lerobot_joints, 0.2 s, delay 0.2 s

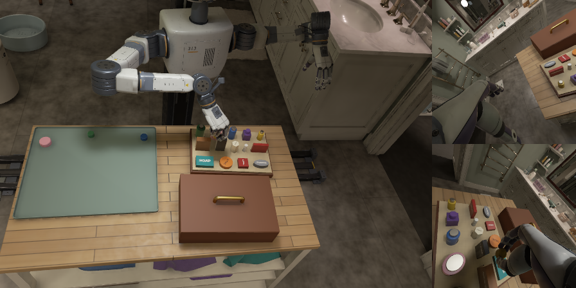R joints 107 38 -97 120 73 -65 60, 491 -40 153, -1 0 -100, 87 49 -1, 16, tips 14 31 124, 24 62 125, 6 62 126, -11 43 56, -22 42 51. L joints 95 88 -51 121 93 -97 33, 400 391 299, 0 0 -100, -100 0 0, 96, tips 15 12 123, 21 -106 124, 4 -106 125, -13 -107 122, -28 -104 102. Torso joints 622. Base. Camera 1244 -475 1153, -55 32 -77, 33 93 15
{"right_j1.pos": 107.5, "right_j2.pos": 37.6, "right_j3.pos": -97.0, "right_j4.pos": 120.0, "right_j5.pos": 72.7, "right_j6.pos": -65.3, "right_j7.pos": 59.9, "right_grip.pos": 17, "right_thumb_x.pos": 14.1, "right_thumb_y.pos": 31.1, "right_thumb_z.pos": 124.0, "right_index_x.pos": 23.6, "right_index_y.pos": 62.1, "right_index_z.pos": 125.0, "right_middle_x.pos": 5.9, "right_middle_y.pos": 62.4, "right_middle_z.pos": 125.6, "right_ring_x.pos": -10.5, "right_ring_y.pos": 42.9, "right_ring_z.pos": 56.2, "right_little_x.pos": -22.1, "right_little_y.pos": 41.7, "right_little_z.pos": 51.2, "left_j1.pos": 95.3, "left_j2.pos": 87.6, "left_j3.pos": -51.1, "left_j4.pos": 121.3, "left_j5.pos": 92.7, "left_j6.pos": -96.9, "left_j7.pos": 33.4, "left_grip.pos": 100, "left_thumb_x.pos": 15.1, "left_thumb_y.pos": 12.0, "left_thumb_z.pos": 123.1, "left_index_x.pos": 21.1, "left_index_y.pos": -105.7, "left_index_z.pos": 124.2, "left_middle_x.pos": 4.0, "left_middle_y.pos": -106.2, "left_middle_z.pos": 125.3, "left_ring_x.pos": -12.5, "left_ring_y.pos": -106.9, "left_ring_z.pos": 121.5, "left_little_x.pos": -28.1, "left_little_y.pos": -104.4, "left_little_z.pos": 102.2, "t1.pos": 621.6, "forward.pos": 0.0, "left.pos": 0.0, "turn_left.pos": 0.0}

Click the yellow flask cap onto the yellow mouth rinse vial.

{"right_j1.pos": 105.4, "right_j2.pos": 21.4, "right_j3.pos": -95.5, "right_j4.pos": 110.3, "right_j5.pos": 72.5, "right_j6.pos": -62.3, "right_j7.pos": 58.2, "right_grip.pos": 1, "right_thumb_x.pos": 14.9, "right_thumb_y.pos": 47.1, "right_thumb_z.pos": 119.0, "right_index_x.pos": 22.6, "right_index_y.pos": 55.1, "right_index_z.pos": 123.0, "right_middle_x.pos": 5.9, "right_middle_y.pos": 54.5, "right_middle_z.pos": 121.6, "right_ring_x.pos": -10.7, "right_ring_y.pos": 43.1, "right_ring_z.pos": 56.0, "right_little_x.pos": -21.7, "right_little_y.pos": 41.8, "right_little_z.pos": 51.3, "left_j1.pos": 95.3, "left_j2.pos": 87.6, "left_j3.pos": -51.1, "left_j4.pos": 121.2, "left_j5.pos": 92.7, "left_j6.pos": -96.9, "left_j7.pos": 33.4, "left_grip.pos": 100, "left_thumb_x.pos": 15.1, "left_thumb_y.pos": 12.0, "left_thumb_z.pos": 123.1, "left_index_x.pos": 21.1, "left_index_y.pos": -105.7, "left_index_z.pos": 124.2, "left_middle_x.pos": 4.0, "left_middle_y.pos": -106.2, "left_middle_z.pos": 125.3, "left_ring_x.pos": -12.5, "left_ring_y.pos": -106.9, "left_ring_z.pos": 121.5, "left_little_x.pos": -28.1, "left_little_y.pos": -104.4, "left_little_z.pos": 102.2, "t1.pos": 621.0, "forward.pos": 0.0, "left.pos": 0.0, "turn_left.pos": 0.0}
